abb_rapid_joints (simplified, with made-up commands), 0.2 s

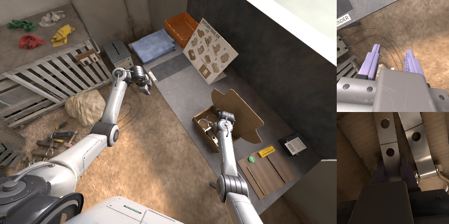R joints 23 0 -11 51 15 -77 137, 534 -239 835, -2 -14 -99, -62 78 -9, 30. L joints 28 10 9 68 -68 -80 -16, 591 299 987, 20 -4 -98, -93 -32 -18, 48. Torso joints 623. Base. Camera 213 19 1730, 34 12 -93, 34 -94 0
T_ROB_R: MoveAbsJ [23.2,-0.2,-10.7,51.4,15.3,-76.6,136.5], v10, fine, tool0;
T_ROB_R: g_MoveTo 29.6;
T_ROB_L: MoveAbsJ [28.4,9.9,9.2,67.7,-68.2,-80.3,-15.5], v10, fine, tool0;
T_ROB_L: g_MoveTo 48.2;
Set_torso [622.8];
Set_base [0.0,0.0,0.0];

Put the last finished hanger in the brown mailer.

T_ROB_R: MoveAbsJ [23.5,-0.7,-9.9,48.7,14.9,-73.7,136.6], v80, fine, tool0;
T_ROB_R: g_MoveTo 43.6;
Set_base [-0.1,-0.1,0.0];
